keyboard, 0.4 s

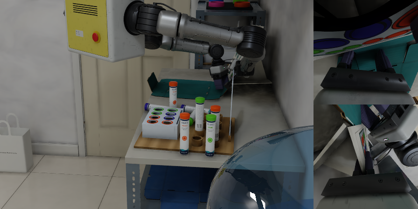R 388 546 2029, 1 27 96, -88 -45 14, 3. L 324 642 2075, 21 97 -14, -54 -1 -84, 57. Base. Camera 1528, 0 34 94, 100 0 0

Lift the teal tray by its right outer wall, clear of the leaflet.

R> d2 x3 L> a3 w1 x1
